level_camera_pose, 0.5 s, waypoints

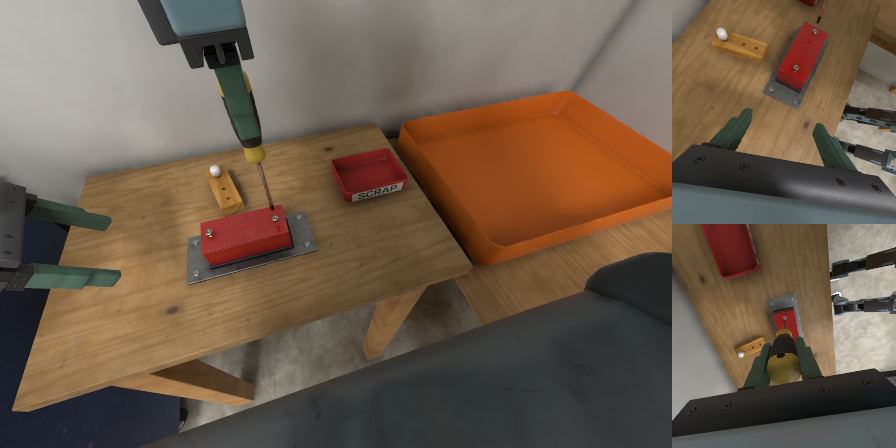R -98 167 265, 3 100 -1, 31 -2 -95, 31. L -293 292 175, 49 82 30, 53 -1 -85, 85. Base. Camera 400, 0 81 59, 100 0 0
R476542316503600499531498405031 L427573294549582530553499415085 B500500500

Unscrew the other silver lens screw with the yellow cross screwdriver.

R476544316503600499530498405000
